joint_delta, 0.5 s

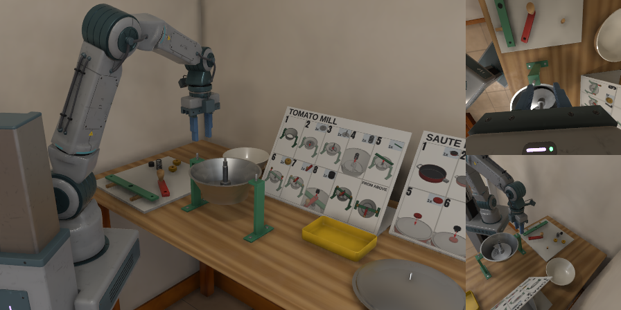R joints -92 -18 -117 106 -18 67 110, 409 -258 227, -1 -1 -100, 77 -63 0, 41. Torso joints 429. Camera -849 -505 656, 93 11 -36, 12 -99 0

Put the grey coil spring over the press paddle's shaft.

R274364497450375498526500
